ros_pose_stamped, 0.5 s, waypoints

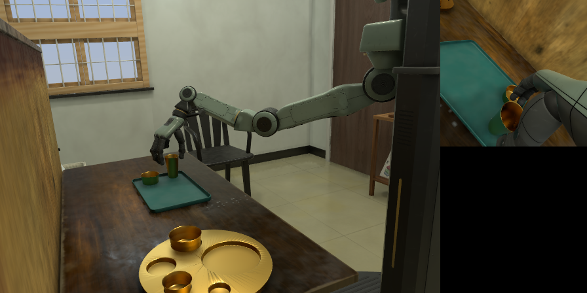R 541 606 806, 0 0 -100, -28 96 0, 76, tips 19 8 149, 31 104 150, 8 104 150, -13 48 79. Base. Camera -744 913 1185, 90 -36 -25, -39 -92 -5
pose: {position: {x: 0.5408, y: 0.6062, z: 0.8064}, orientation: {x: 0.143, y: -0.990, z: -0.001, w: 0.000}}
gripper: {position: 0.0764}
thumb: {thumb_x: 0.0195, thumb_y: 0.0084, thumb_z: 0.1489}
index: {index_x: 0.0309, index_y: 0.1039, index_z: 0.1504}
middle: {middle_x: 0.0084, middle_y: 0.1039, middle_z: 0.1498}
ring: {ring_x: -0.0134, ring_y: 0.0482, ring_z: 0.0793}
base: {forward: 0.0000, left: 0.0000, turn_left: 0.000}

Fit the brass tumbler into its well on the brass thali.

pose: {position: {x: 0.5412, y: 0.6055, z: 0.7964}, orientation: {x: 0.146, y: -0.989, z: -0.001, w: 0.002}}
gripper: {position: 0.0754}
thumb: {thumb_x: 0.0195, thumb_y: 0.0094, thumb_z: 0.1489}
index: {index_x: 0.0309, index_y: 0.1040, index_z: 0.1504}
middle: {middle_x: 0.0084, middle_y: 0.1019, middle_z: 0.1498}
ring: {ring_x: -0.0134, ring_y: 0.0487, ring_z: 0.0788}
base: {forward: -0.0002, left: 0.0000, turn_left: 0.000}
